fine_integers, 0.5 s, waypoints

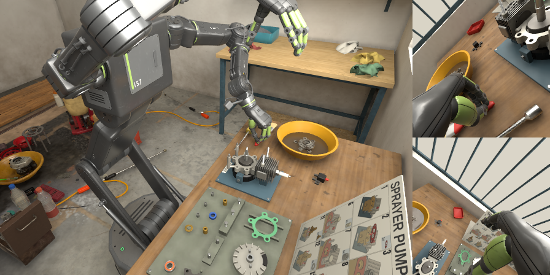R 497 6 1284, 0 0 -100, 100 0 0, 96, tips 15 -12 123, 21 106 124, 4 106 125, -13 107 122, -28 104 102. L 426 219 843, 3 0 -100, -99 13 -3, 0, tips 15 -43 122, 23 -51 124, 6 -51 122, -10 -42 56, -22 -42 51. Base. Camera 662 -599 1476, -40 69 -60, 87 49 -2
49652,576,128449,-22216,-22199,40,9600,1492,-1204,12306,2112,10564,12424,394,10632,12532,-1256,10668,12163,-2816,10435,10223,42573,21901,84329,-20565,23478,-360,0,1537,-4254,12200,2314,-5095,12395,601,-5094,12234,-992,-4225,5599,-2189,-4206,5092,0,0,0

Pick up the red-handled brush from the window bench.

49630,591,128445,-22213,-22199,59,9600,1492,-1200,12307,2113,10562,12425,393,10631,12533,-1256,10666,12164,-2816,10434,10224,42612,23790,83735,-20795,23403,-365,0,1529,-4151,12204,2320,-5024,12371,592,-5245,12327,-988,-4131,5983,-2117,-4040,5450,3,6,0
